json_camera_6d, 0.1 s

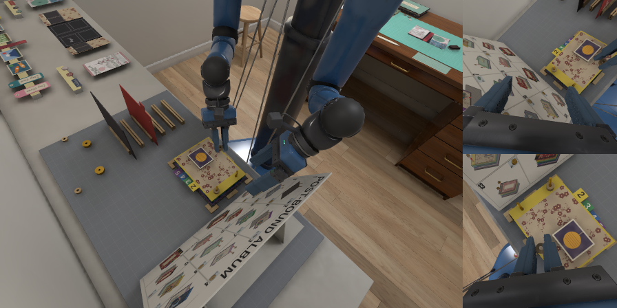R -33 -23 712, 4 89 45, -96 16 -22, 17. L 56 47 547, -69 52 51, 16 -58 80, 94. Base. Camera 670, 8 -56 -82
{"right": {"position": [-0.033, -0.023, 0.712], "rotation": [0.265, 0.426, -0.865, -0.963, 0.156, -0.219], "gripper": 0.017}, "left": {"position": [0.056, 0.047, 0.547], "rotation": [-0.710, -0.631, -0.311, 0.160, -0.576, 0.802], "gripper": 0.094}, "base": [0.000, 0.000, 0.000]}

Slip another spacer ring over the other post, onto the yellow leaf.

{"right": {"position": [-0.004, 0.010, 0.687], "rotation": [0.376, 0.395, -0.838, -0.919, 0.272, -0.284], "gripper": 0.008}, "left": {"position": [0.056, 0.047, 0.547], "rotation": [-0.710, -0.632, -0.312, 0.161, -0.576, 0.802], "gripper": 0.094}, "base": [0.000, 0.000, 0.000]}
